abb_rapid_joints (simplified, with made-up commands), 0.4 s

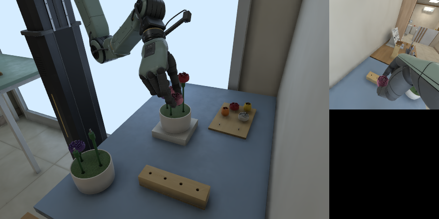R joints 20 14 111 -24 -89 65, 604 -265 242, 39 3 -92, 8 -100 0, 19, tips 19 30 149, 20 82 150, 8 54 76, -14 52 67. Torso joints 732. Camera 802 -736 525, -37 76 -53, 91 41 -5
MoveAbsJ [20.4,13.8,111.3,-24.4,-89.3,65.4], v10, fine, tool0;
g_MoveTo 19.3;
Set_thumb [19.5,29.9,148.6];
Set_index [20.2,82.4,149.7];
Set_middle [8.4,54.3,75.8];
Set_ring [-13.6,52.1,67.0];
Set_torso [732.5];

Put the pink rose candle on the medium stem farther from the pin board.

MoveAbsJ [32.0,11.6,116.8,-18.8,-89.4,57.0], v300, fine, tool0;
g_MoveTo 4.2;
Set_thumb [20.5,42.1,146.2];
Set_index [21.9,69.8,146.8];
Set_middle [8.4,53.9,76.0];
Set_ring [-13.6,52.1,66.9];
